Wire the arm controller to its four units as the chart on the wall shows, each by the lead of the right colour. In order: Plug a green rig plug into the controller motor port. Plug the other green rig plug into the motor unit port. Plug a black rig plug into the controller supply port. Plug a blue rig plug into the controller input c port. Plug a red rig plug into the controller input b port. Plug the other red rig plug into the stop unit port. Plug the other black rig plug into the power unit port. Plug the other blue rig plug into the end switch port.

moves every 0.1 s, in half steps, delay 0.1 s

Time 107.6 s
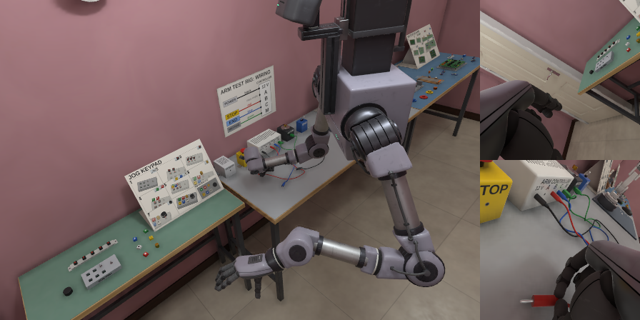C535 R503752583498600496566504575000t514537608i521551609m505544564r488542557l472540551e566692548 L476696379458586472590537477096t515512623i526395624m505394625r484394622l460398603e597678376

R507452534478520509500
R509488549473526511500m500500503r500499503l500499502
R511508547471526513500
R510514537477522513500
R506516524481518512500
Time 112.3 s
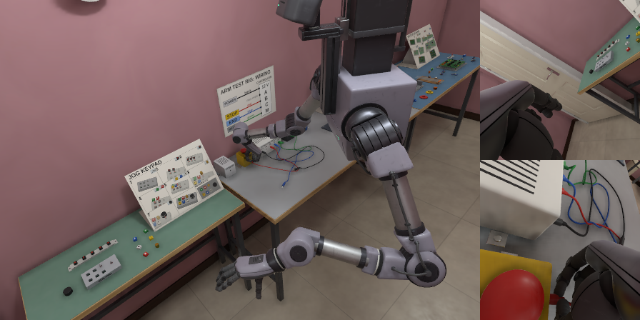C535 R485753609471594482593532515000t512539608i521553611m505544569r489541561l473538555e544678575 L476696378458586472590536477096t515512623i526395624m505394625r484394622l460398603e597678376

R501500499t501503499i500496498
Rt499500500i500501500m500500501r500500501
Rt499499500
Ri500502500
Rt500498500
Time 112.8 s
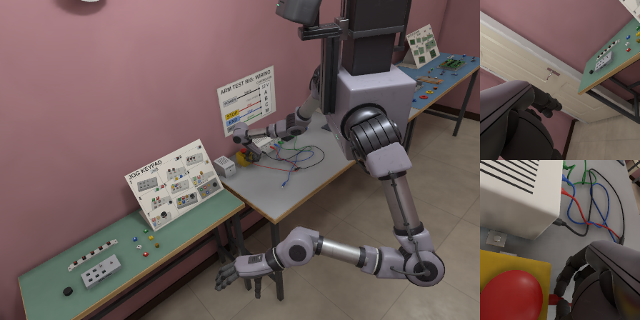C535 R486753609471594482593532515000t512538608i522555611m505544569r489541561l473538555e545678575 L476696379458586472590537477096t515512623i526395624m505394625r484394622l460398603e597678376

Rt500496500i500504500
Rt502494500i501508500m500500501r500500501l500500502
Ri500506499m500500503r500499503l500500503
Rt502498500i500503499m500499504r500499503l500499504
Rt502500500r500500503
Ri500499500m500500502r500500502
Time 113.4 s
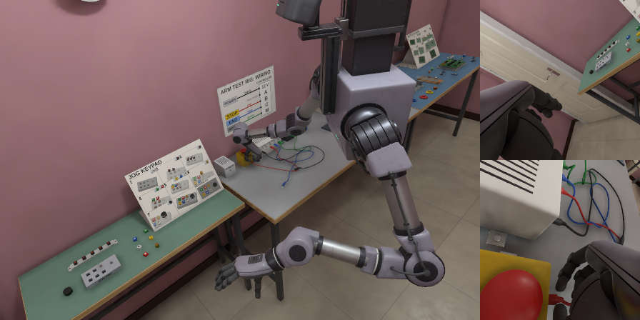C535 R486753609471594482593532515005t514532608i522561610m505543572r489540564l473538558e545678575 L476696379458586472590537477096t515512623i526395624m505394625r484394622l460398603e597678376

R503498500t501500500
R508480500m500500501
R517462498500498500500t500499500i500501500
R523460490500488500500i500501500
R529470479500474500500t500498500i500502500
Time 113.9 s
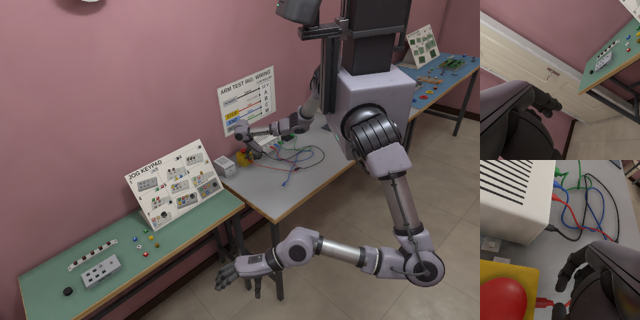C535 R489747608471594481593532519005t515532608i522561610m505543574r489540566l473537559e552678579 L476696379458586472590537477096t515512623i526395624m505394625r484394622l460398603e597678376

R533476468501464501500
R534478463501458501500
R530482467501460501500t500499500i500501500
R525486471501466501500
R519490477501474501500t500499500
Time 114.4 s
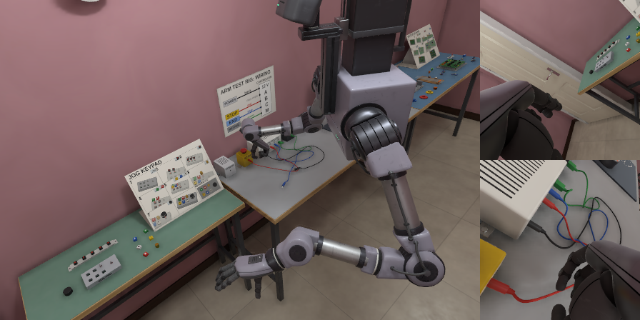C535 R497741599478594474580533550008t515530608i522563610m505543574r489540566l473537559e567680580 L476696379458586472590537477096t515512623i526395624m505394625r484394622l460398603e597678376

R513492485500482500500
R505496493
R501498499499498501500
hold
R500500500500500500500
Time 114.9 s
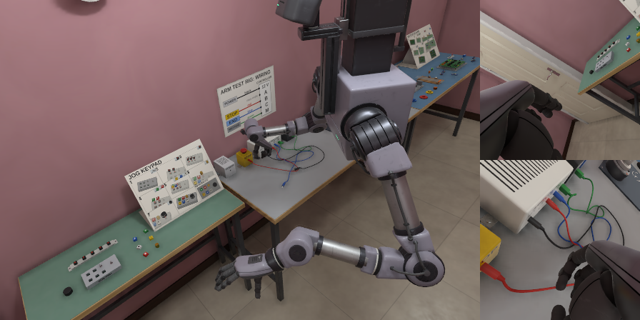C535 R499740597479594472576533556008t515530608i522563610m505543574r489540566l473537559e570680580 L476696379458586472590537477096t515512623i526395624m505394625r484394622l460398603e597678376

hold
hold
R517502501501492499500t500501500i500499499
R535504500504484496500
R554506500509476495500
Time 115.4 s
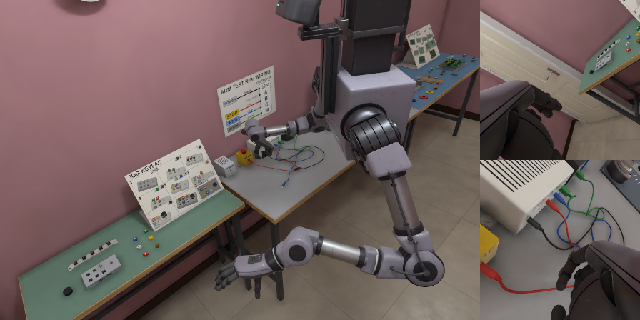C535 R501740597481594473574532560008t515530608i522563610m505543574r489540566l473537559e572680580 L476696379458586472590537477096t515512623i526395624m505394625r484394622l460398603e597678376

R569508499512470495500
R587510497513462494500
R601512498516456494500
R605514496517452495500
R608514497519450497500
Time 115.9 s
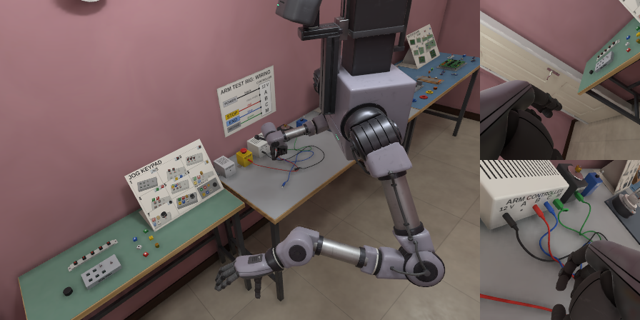C535 R527743597496598482546518587007t515531608i522562609m505543574r489540566l473537559e598676580 L476696379458586472590537477096t515512623i526395624m505394625r484394622l460398603e597678376

R605516496519452497500
R601520498518456499500
R589528497515462502500
R572530496513468502500
R550526498510476502500
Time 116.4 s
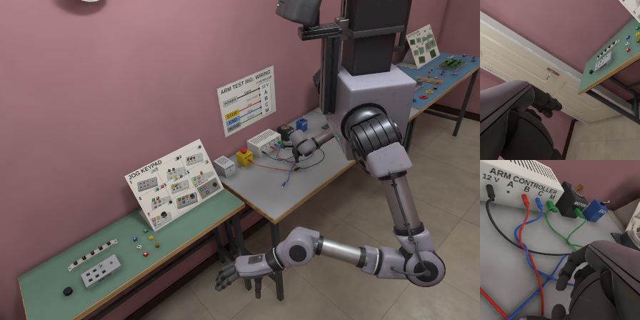C535 R552749597501600497509503600007t515531608i522562609m505543574r489540566l473537559e624666571 L476696379458586472590536477096t515512623i526395624m505394625r484394622l460398603e597678376

R535520500506484503500
R520512501
R507504499500498500500
hold
hold
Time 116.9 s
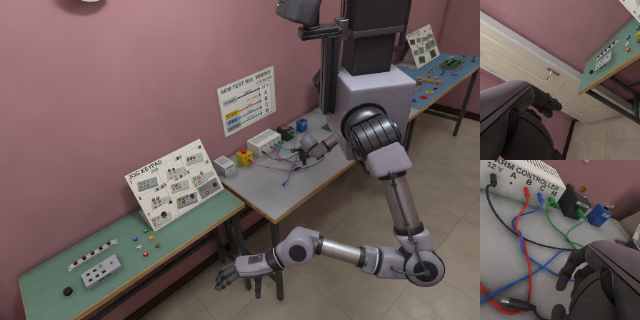C535 R557752597500600500501500600007t515531608i522562609m505543574r489540566l473537559e628663569 L476696379458586472590537477096t515512623i526395624m505394625r484394622l460398603e597678376

R493508498501506499500
R486516494502510496500
R482520489502512493500
R482522489502512493500
R487520495502508496500
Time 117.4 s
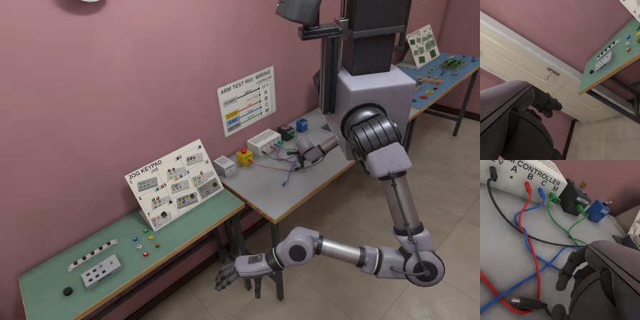C535 R554756595504600501509499600007t515531608i522562609m505543574r489540566l473537559e622671563 L476696379458586472590537477096t515512623i526395624m505394625r484394622l460398603e597678376

R494520497500504497500
R500518500
R500516500
R500512500
R500506500
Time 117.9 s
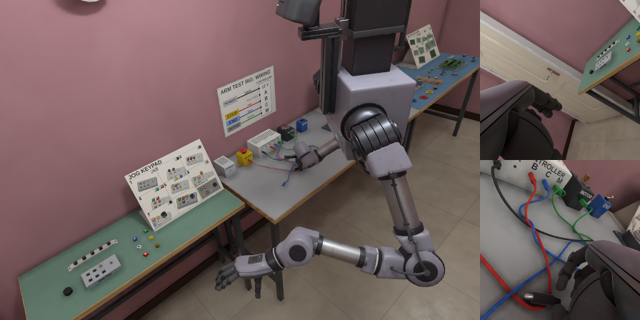C535 R553760595506600501511499599007t515531608i522562609m505543574r489540566l473537559e620675560 L476696379458586472590537477096t515512623i526395624m505394625r484394622l460398603e597678376

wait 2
Rt501503500i500497500
R500502500t500504500i499496500
hold
Rt500503500i500496500
Rt500503500i499496500
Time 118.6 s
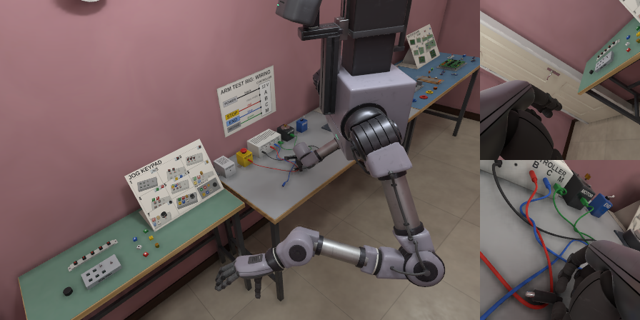C535 R553761595505600501511499599002t515534608i522558609m505543574r489540566l473537559e619675560 L476696379458586472590537477096t515512623i526395624m505394625r484394622l460398603e597678376

Ri499496500
Rt500503500i499496500
Rt500504500i499495500
Rt500500499i500499499
Rt501504498i500496498m500500498r500500498l500501499
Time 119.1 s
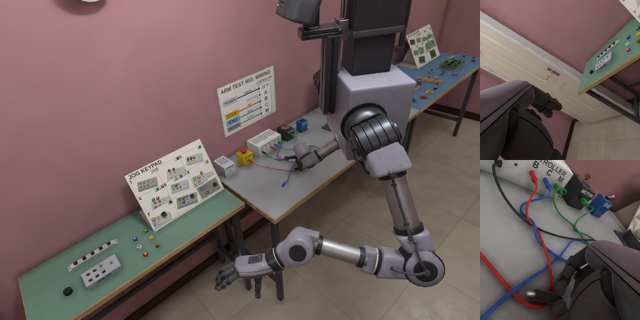C535 R553761595505600501511499599000t515537609i521554610m505543574r489540566l473537559e619675560 L476696379458586472590537477096t515512623i526395624m505394625r484394622l460398603e597678376

Rt501505497i499495497m500500497r500500497l500500497
Rm500500497
Rm500500497r500500497l500500498
Rm500500497r500500497l500500498
Rm500500497l500500498
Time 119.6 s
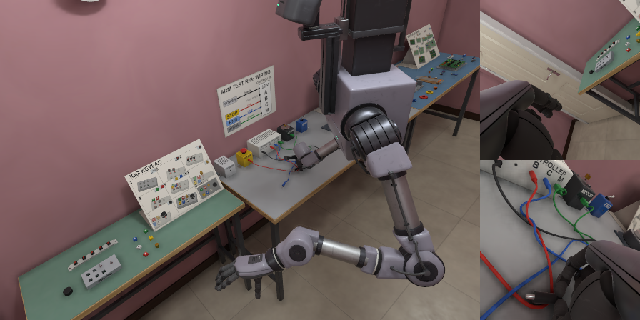C535 R553761595505600501511499599000t515537608i521553609m505543570r489540562l473538556e619675560 L476696379458586472590537477096t515512623i526395624m505394625r484394622l460398603e597678376

Rm500500497r500500497l500500498
hold
Rt502508497i500494497m500500497r500501498l500501499
Rt502511495i499490494l500501499
R500498500m500501498r500501499l500501498
R500492500t502511495m500501498r500501498
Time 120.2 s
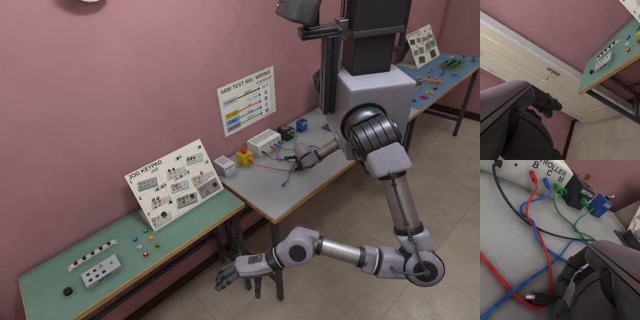C535 R553761595505600501511499599000t515538608i521552609m505543566r488541558l473538553e619675560 L476696379458586472590537477096t515512623i526395624m505394625r484394622l460398603e597678376

R501480501499504499500l500501498
R501462501496510498500t503510495i500492495r500501499
R490446498492516500500t502506497i499495497l500501500
R473434494487524501500t502504498i500496498m500500502r500500502l500500502
R450444486486528499500m500500503r500499503l500499503
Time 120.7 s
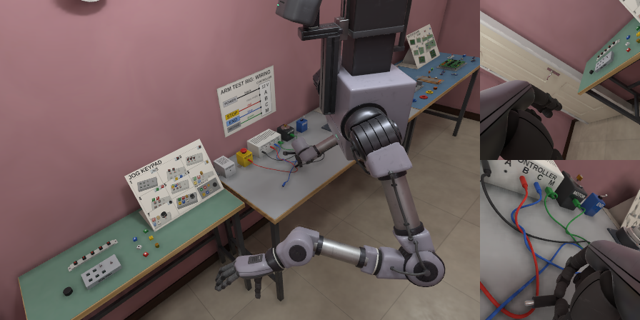C535 R552751594505600496520503598000t514538608i521552609m505544564r488542556l472540551e619671568 L476696379458586472590537477096t515512623i526395624m505394625r484394622l460398603e597678376

R419466479485530498500
R397488472484532501500m500499503r500499503l500499502
R392498471484532501500
R392500471484530504500
R392500471484530504500
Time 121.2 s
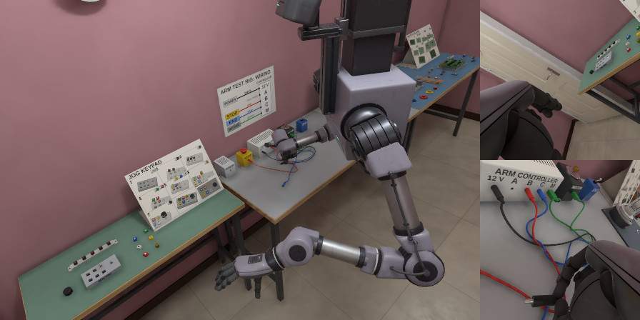C535 R528745587501598481547516587000t514538608i521552610m505543568r489541561l473538555e595684567 L476696379458586472590537477096t515512623i526395624m505394625r484394622l460398603e597678376

R392500471486530505500
R397498472487530506500
R395500471487530506500
R394502472487530506500
R399506473487528506500
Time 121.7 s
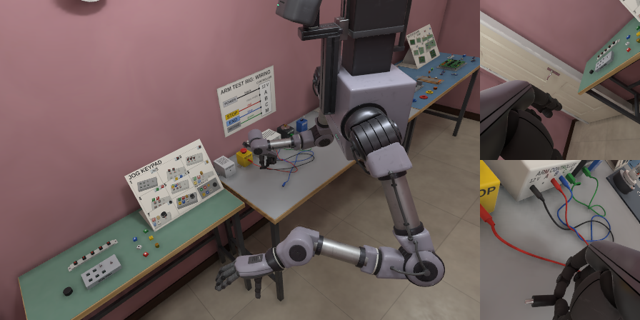C535 R500745579489595470568529568000t514538608i521552610m505543568r489541561l473538555e565689560 L476696379458586472590537477096t515512623i526395624m505394625r484394622l460398603e597678376

R406512474488528508500
R425518479491524508500
R446520485494518505500
R469514490496512504500
R487506495
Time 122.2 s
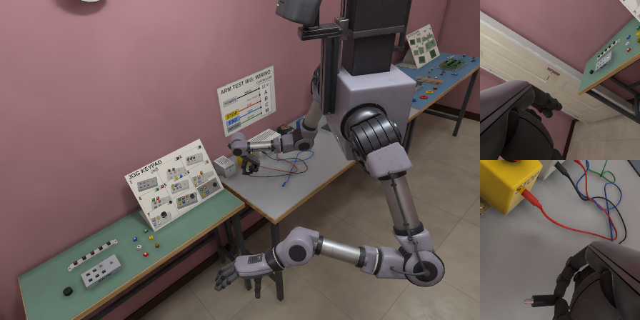C535 R479749573477591465578538549000t514538608i521552610m505543568r489541561l473538555e548688555 L476696379458586472590537477096t515512623i526395624m505394625r484394622l460398603e597678376

hold
R501500501
hold
hold
R493502507500508500500
R484504512500516500500
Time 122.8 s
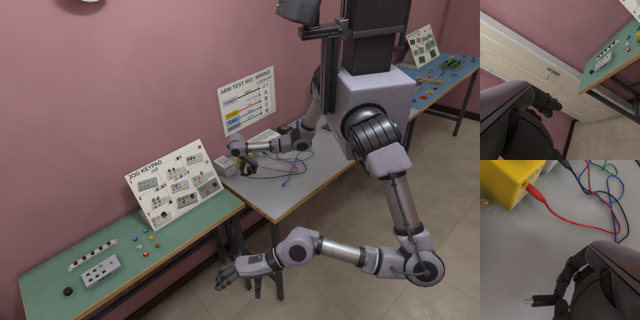C535 R478749573476590465579539547000t514538608i521552610m505543568r489541561l473538555e547687556 L476696379458586472590537477096t515512623i526395624m505394625r484394622l460398603e597678376

R474504519501524501500
R466508522501530501500
R461510525501536501500
R461508525501538501500
R464506522501534501500
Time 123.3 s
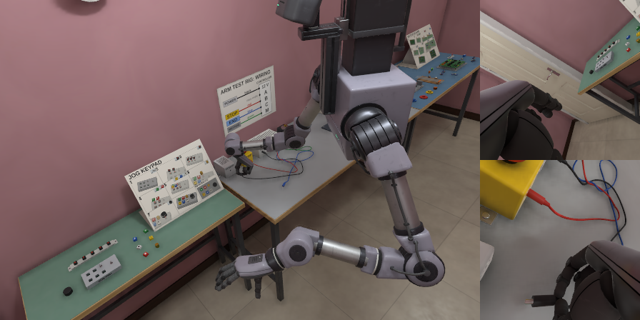C535 R469752579467590473588540525000t514538608i521552610m505543568r489541561l473538555e537683558 L476696379458586472590537477096t515512623i526395624m505394625r484394622l460398603e597678376

R472506520500526500500
R479504516500518500500
R484502512501512501500
R488500511
R491500511
